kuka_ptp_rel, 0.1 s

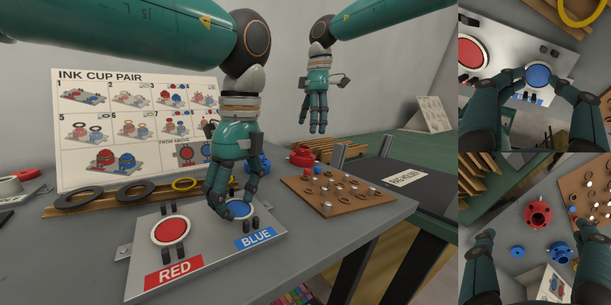R joints 95 79 -86 72 -76 84 44, 533 -454 130, 0 0 -100, -85 53 -1, 126, tips 0 -75 146, 12 74 147, -12 74 147. L joints 99 10 -78 78 -94 86 15, 393 -136 34, 0 2 -100, 29 -96 -2, 36, tips 0 31 145, 12 -22 146, -12 -23 146. Torso joints 468. Base. Head -23 20. Camera 193 -37 209, 86 -37 -34, -40 -92 0

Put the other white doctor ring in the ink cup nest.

R: PTP_REL {A1 -0.39, A2 -0.21, A3 -0.02, A4 -0.08, A5 -0.08, A6 -0.42, A7 0.01}
R: SET_thumb({thumb_x 0.0, thumb_y 5.0, thumb_z 0.0})
R: SET_index({index_x 0.0, index_y -5.0, index_z 0.0})
R: SET_middle({middle_x 0.0, middle_y -5.0, middle_z 0.0})
L: PTP_REL {A1 -0.02, A2 0.05, A3 0.01, A4 0.10, A5 -0.05, A6 -0.05, A7 0.30}
L: GRIP(21.6)
L: SET_thumb({thumb_x 0.0, thumb_y 2.1, thumb_z 1.0})
L: SET_index({index_x 0.0, index_y -1.7, index_z 0.6})
L: SET_middle({middle_x 0.0, middle_y -1.4, middle_z 1.1})
